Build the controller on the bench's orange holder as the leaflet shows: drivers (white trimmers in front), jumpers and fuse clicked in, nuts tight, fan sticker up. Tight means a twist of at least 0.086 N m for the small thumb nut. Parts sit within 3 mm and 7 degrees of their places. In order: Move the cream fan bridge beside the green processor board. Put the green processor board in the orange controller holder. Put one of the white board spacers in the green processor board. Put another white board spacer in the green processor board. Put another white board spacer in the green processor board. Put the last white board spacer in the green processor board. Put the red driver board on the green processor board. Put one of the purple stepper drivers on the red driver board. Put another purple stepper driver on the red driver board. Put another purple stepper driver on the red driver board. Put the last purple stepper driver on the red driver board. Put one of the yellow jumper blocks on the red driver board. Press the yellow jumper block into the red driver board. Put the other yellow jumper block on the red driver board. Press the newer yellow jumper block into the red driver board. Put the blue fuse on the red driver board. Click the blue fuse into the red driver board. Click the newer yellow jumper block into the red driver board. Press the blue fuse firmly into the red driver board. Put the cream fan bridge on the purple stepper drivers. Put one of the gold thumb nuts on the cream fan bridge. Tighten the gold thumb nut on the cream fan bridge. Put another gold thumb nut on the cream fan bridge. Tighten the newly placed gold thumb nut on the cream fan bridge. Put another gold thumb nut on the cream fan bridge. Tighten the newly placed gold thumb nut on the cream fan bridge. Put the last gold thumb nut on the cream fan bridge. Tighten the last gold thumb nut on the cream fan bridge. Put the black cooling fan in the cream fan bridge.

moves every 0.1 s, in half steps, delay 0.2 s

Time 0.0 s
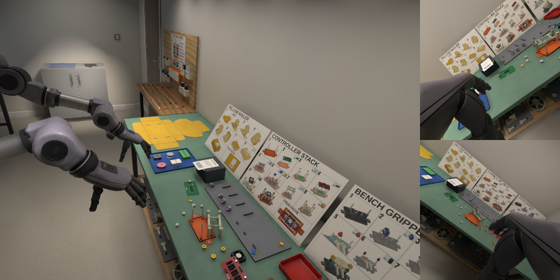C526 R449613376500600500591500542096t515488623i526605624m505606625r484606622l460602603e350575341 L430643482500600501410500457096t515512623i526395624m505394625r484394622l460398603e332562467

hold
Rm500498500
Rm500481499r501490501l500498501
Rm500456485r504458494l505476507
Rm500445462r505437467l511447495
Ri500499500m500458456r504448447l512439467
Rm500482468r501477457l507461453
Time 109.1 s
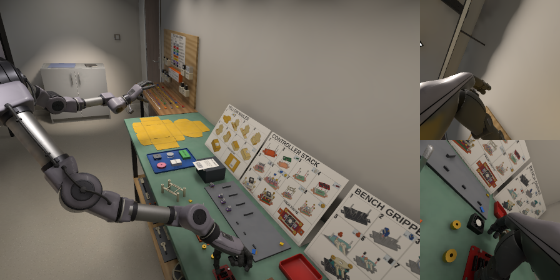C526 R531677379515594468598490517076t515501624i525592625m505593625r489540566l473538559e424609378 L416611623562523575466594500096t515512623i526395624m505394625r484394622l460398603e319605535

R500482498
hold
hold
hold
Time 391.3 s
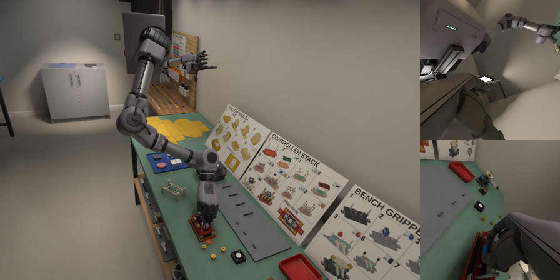C526 R511670426484598489527493404005t515533624i522561625m505545563r488542556l472540551e436590457 L507559613587482454549539578096t515512623i526395624m505394625r484394622l460398603e405581690

hold
R500500500t501509498i499490497r500501499
Rt501503499i500497499r500501500
Rt500499500i500501500r500499500
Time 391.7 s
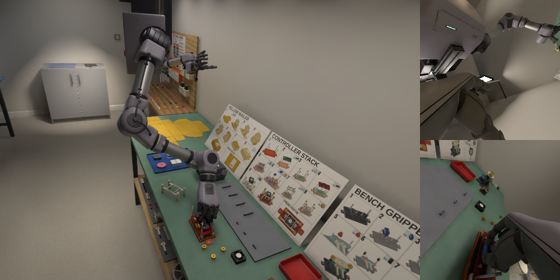C526 R511671426483598488528493404005t515533624i522561625m505545563r488542556l472540551e436591458 L507559613587482454549539578096t515512623i526395624m505394625r484394622l460398603e405581690

R500500500r500499501
Rt500499500i500501500
Rt500499500
Rt500498500i500502500
Ri500501500
Rm500500501
Rt500499500i500501500m500499505r500499504l500499504
Rt500499500m500500506r500499505l501498506
Rm500500506r500499506l501498507
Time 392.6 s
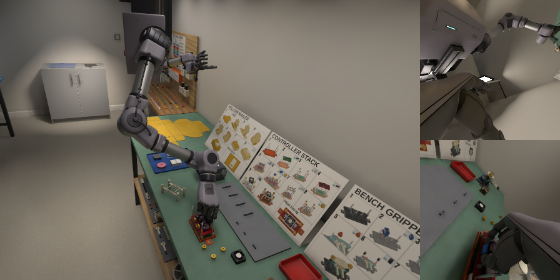C526 R511671426483598488528493404010t514529624i522564625m505545563r488542557l472540551e436591458 L507559613587482454549539578096t515512623i526395624m505394625r484394622l460398603e405581690

Ri500501500m500500506r500499505
R500498500t501499500m500499505r500499504l500500503
R500492500
R500484500m500500502
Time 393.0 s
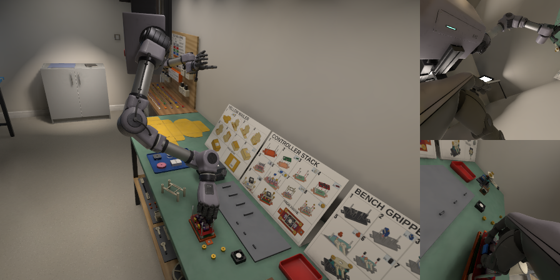C526 R511671426483598488528493404011t514528624i522565625m505544570r489540563l473537558e436591458 L507559613587482454549539578096t515512623i526395624m505394625r484394622l460398603e405581690

R500468498m500500501
R500456498
R500448498
R500450500
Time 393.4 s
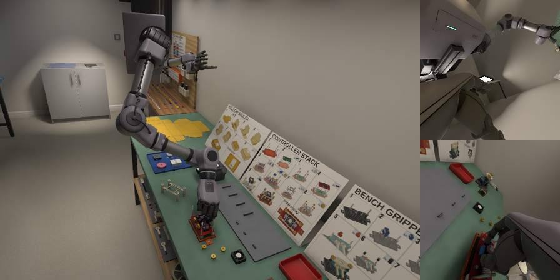C526 R511667426483598488528493404012t515528624i522565625m505544574r489540566l473538559e436588455 L507559614587482454549539578096t515512623i526395624m505394625r484394622l460398603e405581690

R500464500
R500478500
R500490500
hold
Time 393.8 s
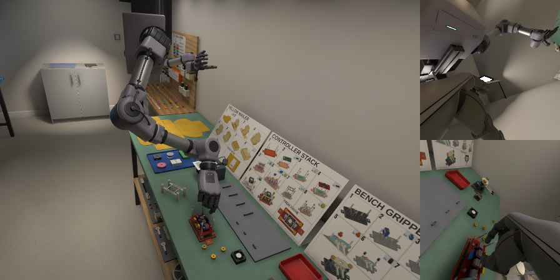C526 R511657426483598487529492404012t515528624i522565625m505544574r489540566l473538559e436578446 L507559613587482454549539578096t515512623i526395624m505394625r484394622l460398603e405581690

R500500502
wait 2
Rt500496501i501506501m500500504
Rt499484503i502519503m500505522
Rt500471501i503528501m500527543
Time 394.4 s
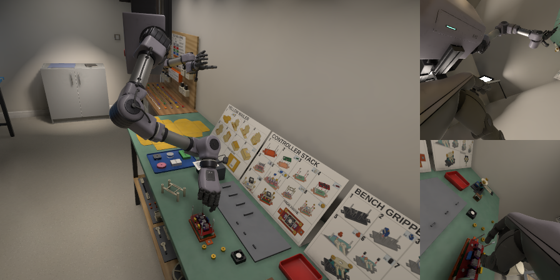C526 R511656426483598488528493404012t515528624i522565625m505544574r489540566l473538559e437576444 L507559613587482454549539578096t515512623i526395624m505394625r484394622l460398603e405581690

Rt500467499i503532498m500552545
Rt500475496i502522496m500555527
Rm500535507
Rm500517500
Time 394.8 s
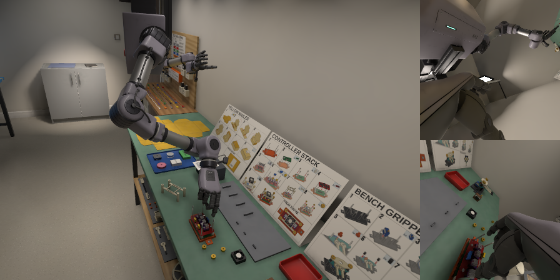C526 R511656426483598488528493404064t515501626i525594627m505567617r489540566l473538559e437576444 L507559613587482454549539578096t515512623i526395624m505394625r484394622l460398603e405581690

Rm500507500
hold
hold
hold
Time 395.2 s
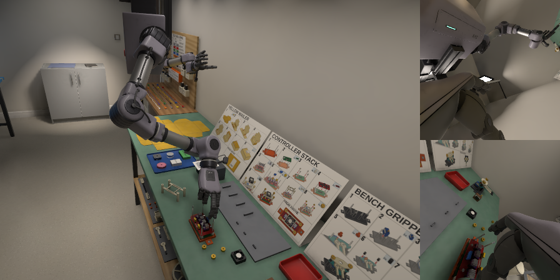C526 R511656426483598488528493404096t515489623i525601626m505605625r489540566l473538559e437576444 L507559613587482454549539578096t515512623i526395624m505394625r484394622l460398603e405581690

hold
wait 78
R499500508504496501500t500509502i500499500m500498500
R494500519506490503500t500512502i500496500m500494500
R490500535511484507500t500514502i499493500m500491500
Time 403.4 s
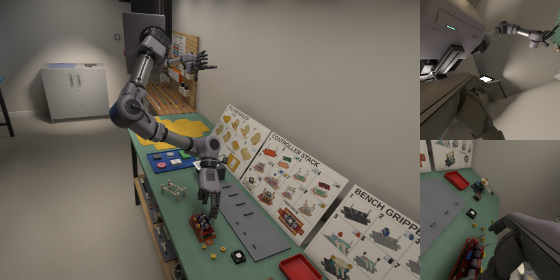C526 R511656426483598488528493404096t515488623i526602625m505606625r489540566l473538559e437576444 L507559613587482454549539578096t515512623i526395624m505394625r484394622l460398603e405581690

R486500552516476512500t500512500i499494499m500489500
R484500570520468518500t500510500m500489500
R482500585523462521500t500503500i500496499m500489500
R479502591521460524500t500503500i499493500m500495500
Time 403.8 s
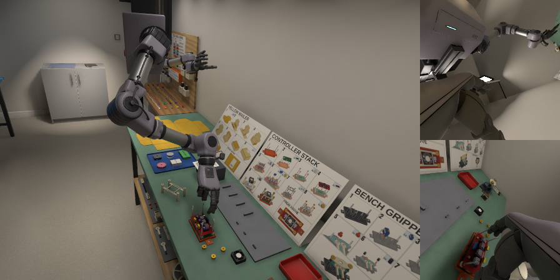C526 R509656433479598493540502408078t515503625i525593627m505597625r489540566l473538559e436572442 L507559613587482454549539578096t515512623i526395624m505394625r484394622l460398603e405581690

R481504591519462526500i500497500m500495500
R485508578517468524500i500497500m500496500
R488514566513472521500i500501500m500499500
R489518546508480515500t500506500i500498500m500498500r500500499l500500499
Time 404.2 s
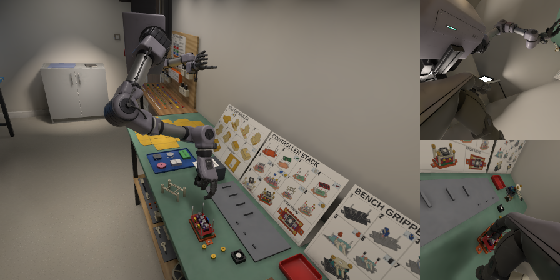C526 R504656452463593499561523425064t515508625i524587626m505588625r489540566l473538559e432577446 L507559613587482454549539578096t515512623i526395624m505394625r484394622l460398603e405581690

R493516529505488509500t500501500i500499500m500499500r500500501l500500501
R499508510t500501500i500500499m500498500
Rt500498500i500498500m500499500l500500501
R500500500500500500500
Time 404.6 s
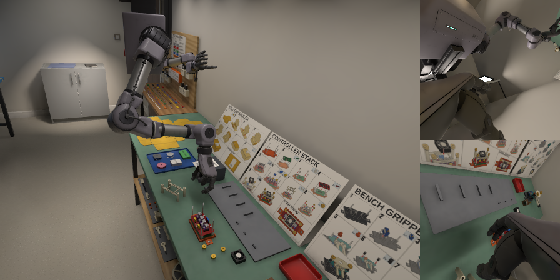C526 R501659463453588499569536437059t515512625i524586626m505585625r489540565l473538559e429588457 L507559614587482454549539578096t515512623i526395624m505394625r484394622l460398603e405581690

Ri500498500m500501500
R500502500
R500510500e500508498 L500510500e500510500
R500522500e500520498 L500522500e500522500
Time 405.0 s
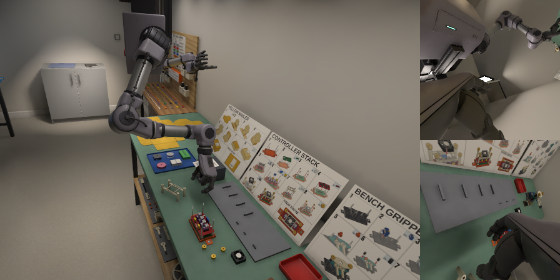C526 R501659463453588499569536438059t515510625i524584626m505584625r489540566l473538560e429589457 L507559613587482454549539578096t515512623i526395624m505394625r484394622l460398603e405581690

R500526500e500526498 L500528500e500528500
R500520500e500520498 L500520500e500520502
hold
hold
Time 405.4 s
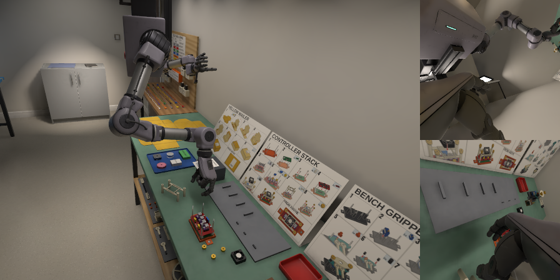C526 R501663463453588499569536437059t515510625i524584625m505585625r489540566l473538560e429593457 L507563613587482454549539578096t515512623i526395624m505394625r484394622l460398603e405584690

hold
hold
hold
B500500497
B500500488
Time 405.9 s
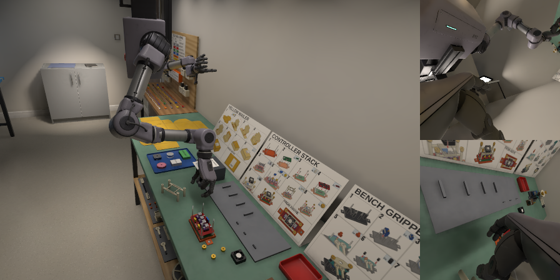C526 R501664463453588499569536437059t515510625i524584625m505585625r489540566l473538560e429594457 L507564613587482454549539578096t515512623i526395624m505394625r484394622l460398603e405585690

B500500475
B500500461
B500500449
B500500438
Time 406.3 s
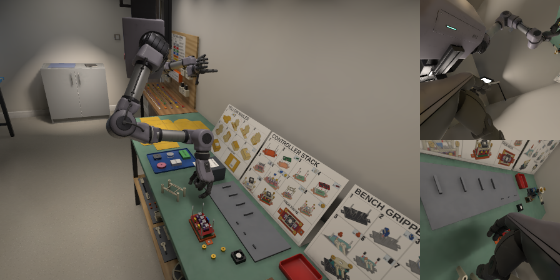C526 R497664460453588500567536435059t515510625i524584625m505585625r489540566l473538560e425594457 L509564611585482451552539576096t515512623i526395624m505394625r484394622l460398603e409585691

B500500432
B500500427
B500500426
B500500427
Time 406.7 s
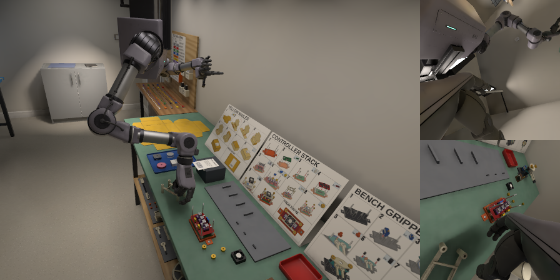C526 R478664449454588509554536424059t515510625i524584625m505585625r489540566l473538560e406594459 L515564595575482437565539566096t515512623i526395624m505394625r484394622l460398603e431586691

B500500431
B500500439
B500500449
B500500463
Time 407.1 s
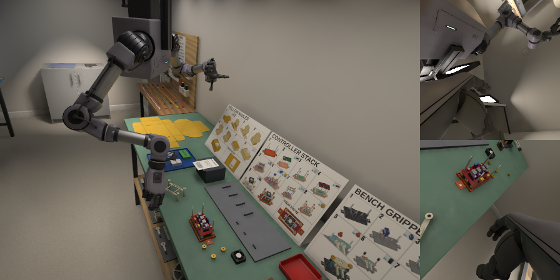C526 R451664441457588519537536414059t515510625i524584625m505585625r489540566l473538560e383594465 L519564575560482422577539550096t515512623i526395624m505394625r484394622l460398603e458586687

B500500476
B500500489
hold
hold
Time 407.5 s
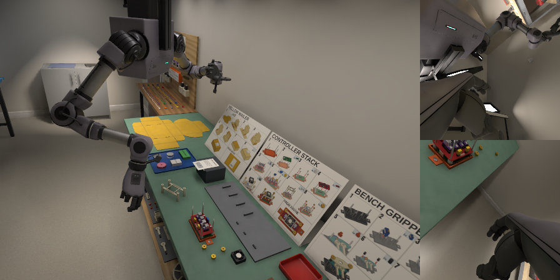C526 R436664439459588524526536411059t515510625i524584625m505585625r489540566l473538560e371594471 L519564564550482415583539540096t515512623i526395624m505394625r484394622l460398603e472586682

hold
hold
R504500503500494498500
R509500509498484496500
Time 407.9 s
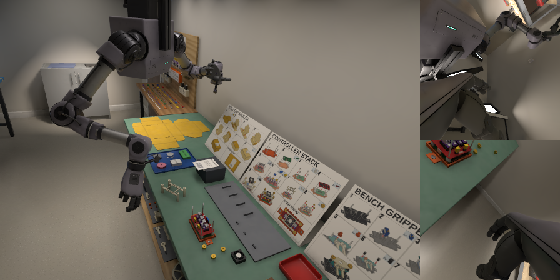C526 R435664439459588524526536410059t515510625i524584625m505585625r489540566l473538560e371594472 L519564564550482415583539540096t515512623i526395624m505394625r484394622l460398603e473585682

R518500518497470494500
R525500525497458492500
R532500530497448488500
R537500536496440484500
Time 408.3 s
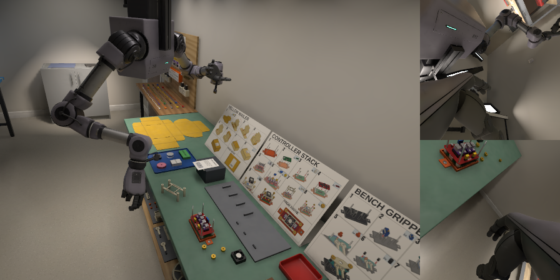C526 R437664441459589518538534414059t515510625i524584625m505585625r489540566l473538560e370596475 L519564564550482415583539540096t515512623i526395624m505394625r484394622l460398603e473585682

R539498538498436484500
R539498538502434484500
R539500536504434483500
R537500536504434483500
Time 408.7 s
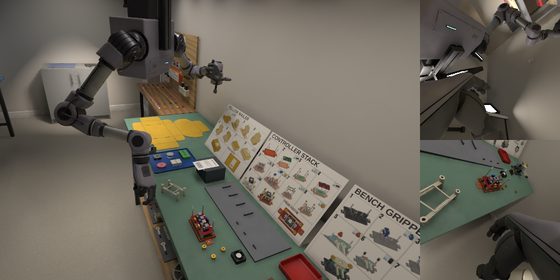C526 R445664447464593499573527437059t515510625i524584625m505585625r489540566l473538560e367598484 L519564564550482415583539540096t515512623i526395624m505394625r484394622l460398603e473585682

R537500536506434485500
R536500532508436487500
R538498532510434487500
R538498532513434488500
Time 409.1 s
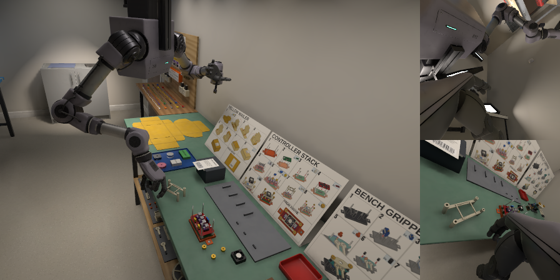C526 R454664454478597487596519480059t515510625i524584625m505585625r489540566l473538560e364595484 L519564564550482415583539540096t515512623i526395624m505394625r484394622l460398603e473585682

R538500532515436490500
R540500531515436492500
R540500529515436494500
R538502530518436496500
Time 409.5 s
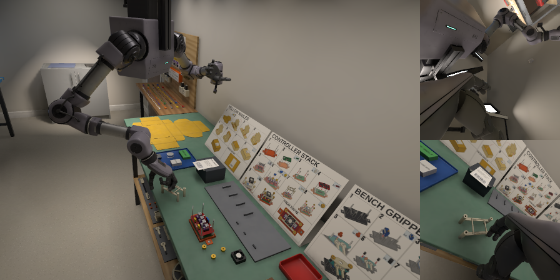C526 R462664461493599487595511530059t515510625i524584625m505585625r489540566l473538560e367594476 L519564564550482415583539540096t515512623i526395624m505394625r484394622l460398603e473585682

R535506526516442498500
R531512522514450498500
R522516517510466501500
R513516510508480501500
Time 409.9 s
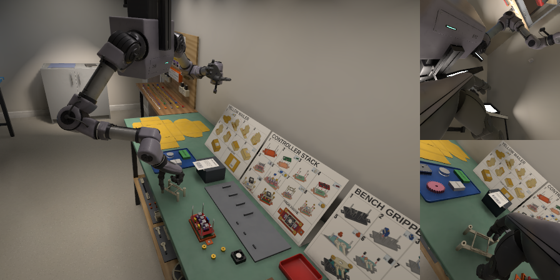C526 R471665468500600496572503570059t515510625i524584625m505585625r489540566l473538560e379599471 L519564564550482415583539540096t515512623i526395624m505394625r484394622l460398603e473585682

R507510505504490501500
hold
R500500500500500500500
hold
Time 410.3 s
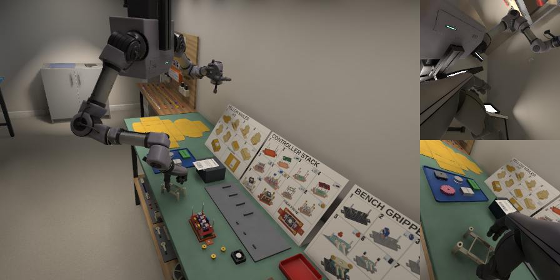C526 R474668471501600501558499582059t515510625i524584625m505585625r489540566l473538560e387604473 L519564564550482415583539540096t515512623i526395624m505394625r484394622l460398603e473585682

R498502500
R495512507
R491522511
R491522511
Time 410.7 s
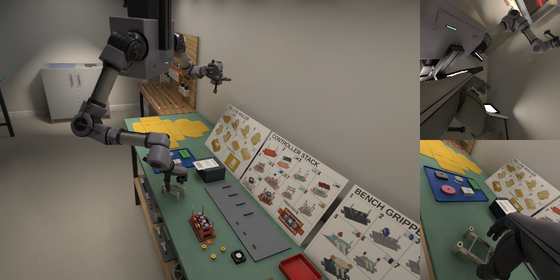C526 R474668471501600501558499582059t515510625i524584625m505585625r489540566l473538560e387605473 L519564564550482415583539540096t515512623i526395624m505394625r484394622l460398603e473585682

R495518505t500501500i500498500m500498500
R498512500t500505500i500495500m500495500
R500506500m500495500
Ri500495500m500495500
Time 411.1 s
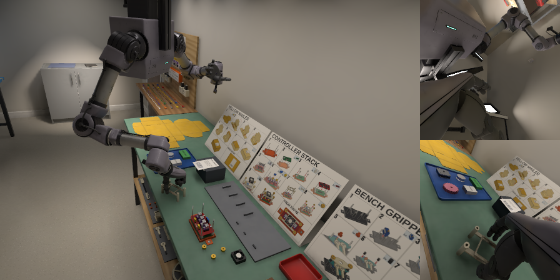C526 R472673472501600501558499582058t515510625i524583625m505584625r489540566l473538560e387606477 L519564564550482415583539540096t515512623i526395624m505394625r484394622l460398603e473585682

R500502500t500504500i500495500m500495500
Rt500504500i500495500m500495500
Rt501500500i500499500m500499500
R500498500t501506499i500498500m500498499r500500499l500500499
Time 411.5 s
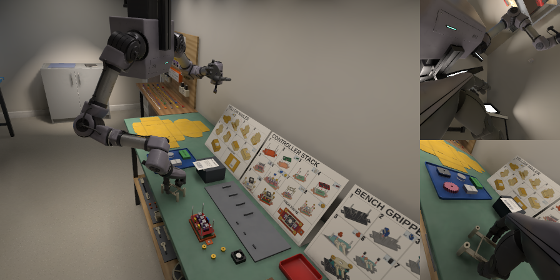C526 R472673472501600501558499582048t515514625i523577625m505578626r489540566l473538560e387606477 L519564564550482415583539540096t515512623i526395624m505394625r484394622l460398603e473585682

R500490500t501512498i500496499m500496498r500500497l500500497
R500478498t501516498i500494499m500494498
R507458489500504500500t500514498i500493499r500500497
R517440476500508500500t500514498i499492499m500492499r500500497l500500498
R531430454500512500500r500500497l500500498
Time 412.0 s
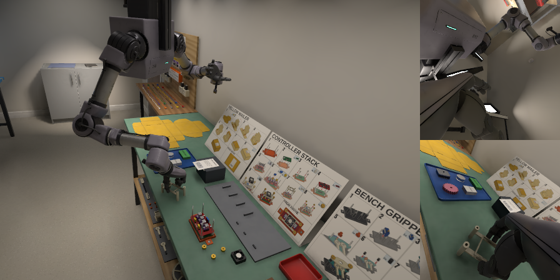C526 R472671472501600501558499582047t515516624i523577625m505577625r489540564l473538557e387606476 L519564564550482415583539540096t515512623i526395624m505394625r484394622l460398603e473585682

R543428438502518500500t501514498r500500497l500500498
R553434423502524500500t502515498i499492499m500491498r500500497l500500498
R556448417500526500500
R560466412500528498500i499492499r500501497l500501498
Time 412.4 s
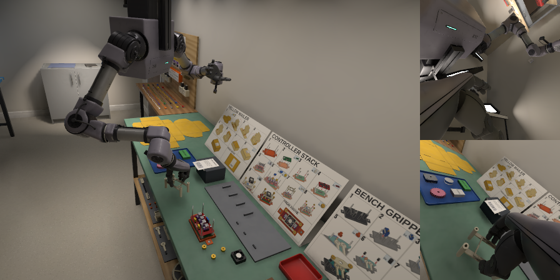C526 R479657463501600501565499576043t514518624i523575625m505575625r489540561l473538555e387598462 L519564564550482415583539540096t515512623i526395624m505394625r484394622l460398603e473585682

R560484414500526498500t501511498i499493499m500493499l500501498
R562496412500526500500t500506499i500495500m500495500l500501498
R560500416498526500500t499494502i500502501m500501502r500499509l500499507
R555500421498526500500t499496503i500500502m500500502
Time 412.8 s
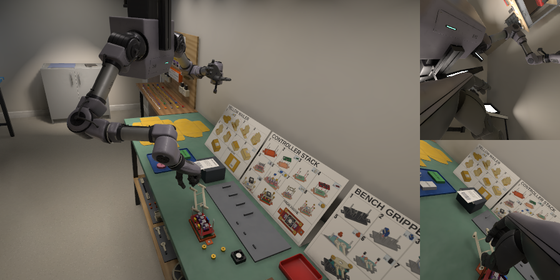C526 R491649445501600502579498561021t516532622i522567624m505567623r488541557l473538553e397594454 L519564564550482415583539540096t515512623i526395624m505394625r484394622l460398603e473585682

R546502432498522500500t499497502i500498501m500498501
R534504451498514500500t500503500m500495500
R522508469498510500500t500505500i499493500m500495500
R510514485t500505500m500495500
